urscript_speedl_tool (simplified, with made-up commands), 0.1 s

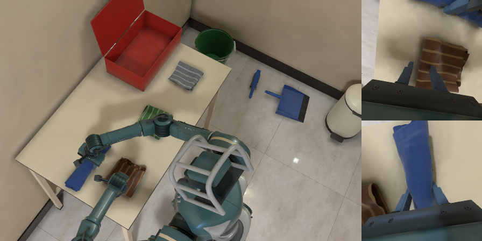R -296 1735 687, -22 98 -4, -86 -17 48, 48. L -160 1716 566, -9 97 21, 49 -14 86, 43. Base. Camera 1758, 6 88 47, 100 -7 0

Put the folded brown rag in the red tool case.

right: speedl(in_tool([0.004, -0.007, -0.011, -0.27, -0.02, -0.04]), a=5)
right: rq_move(155)
left: speedl(in_tool([0.000, 0.000, 0.000, 0.00, 0.00, 0.00]), a=5)
left: rq_move(156)
set_base([0.000, 0.000, 0.00])
